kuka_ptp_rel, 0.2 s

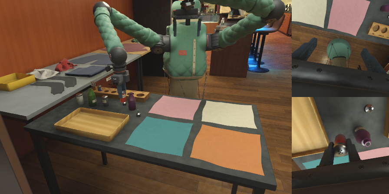R joints -43 138 27 96 -57 63 -46, 809 -422 120, 0 0 -100, -96 29 0, 30. L joints 116 20 -84 94 115 -102 62, 678 -79 403, 0 0 -100, -29 -96 0, 110. Torso joints 454. Base. Camera 1753 -198 525, -91 -9 -41, -8 100 -5

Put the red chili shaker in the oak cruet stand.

R: PTP_REL {A1 2.50, A2 -2.88, A3 -1.33, A4 3.06, A5 -2.00, A6 0.47, A7 0.58}
R: GRIP(24.2)
L: PTP_REL {A1 -0.05, A2 0.02, A3 -0.03, A4 0.03, A5 -0.03, A6 0.04, A7 -0.01}
